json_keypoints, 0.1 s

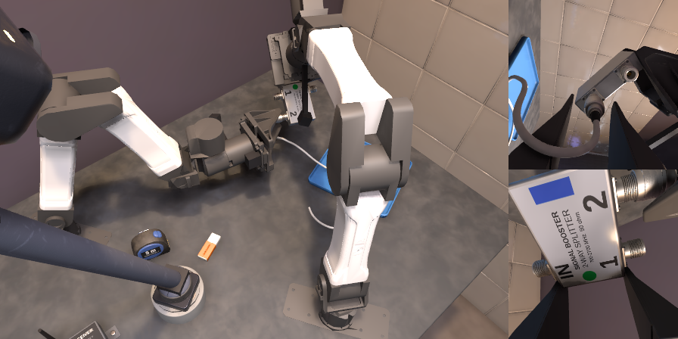R 466 -104 199, 60 32 -73, -49 87 -2, 59. L 388 -88 154, 68 -73 3, 2 6 100, 42. Camera -240 -221 783, 60 17 -78, 28 -96 0
{"right": {"points": [394.2, -142.7, 286.9, 485.8, -139.1, 199.9, 446.9, -69.8, 198.1]}, "left": {"points": [306.2, -0.4, 150.6, 388.7, -86.3, 184.7, 387.4, -89.9, 123.1]}}

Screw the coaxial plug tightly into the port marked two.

{"right": {"points": [394.1, -142.6, 286.9, 483.2, -134.5, 199.8, 449.2, -74.0, 198.3]}, "left": {"points": [307.2, 0.3, 159.1, 398.0, -80.9, 182.1, 377.7, -96.1, 125.8]}}
